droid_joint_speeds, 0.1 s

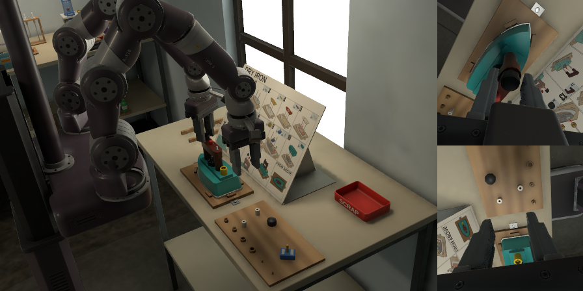R joints 14 4 22 117 0 37 -104, 358 -264 1008, 1 0 -100, -100 0 -1, 44. L joints -32 13 28 101 0 38 146, 368 0 976, 0 0 -100, 91 41 0, 33. Torso joints 716. Base. Camera -113 -1151 1664, 36 79 -51, 88 -46 -10

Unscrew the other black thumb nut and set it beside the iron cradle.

[0.00, 0.00, 0.00, 0.00, 0.00, 0.00, 0.00, 0.54, 0.01, 0.00, 0.00, 0.01, 0.01, 0.01, -2.25, 0.65, 0.000, 0.000, 0.000, 0.00]
